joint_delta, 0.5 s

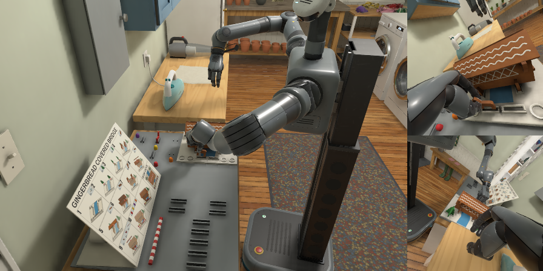R joints 65 98 -60 120 134 -64 -61, 477 -245 1009, 0 0 -100, 0 100 0, 24, tips 17 27 123, 25 67 125, 6 67 124, -13 40 67. L joints 67 84 -103 130 25 -13 55, 472 118 858, 3 -15 -99, -63 76 -14, 0, tips 16 -37 123, 24 -54 125, 6 -45 63, -14 -43 56. Torso joints 640. Base. Camera 151 1113 1638, 23 -79 -56, -96 -28 -1

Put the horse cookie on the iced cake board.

R500500500500500500500499t500500500i500500500m500500500r500500500 L507491488487516509491500t503491497i499509497m500500500r500500500 B500500500
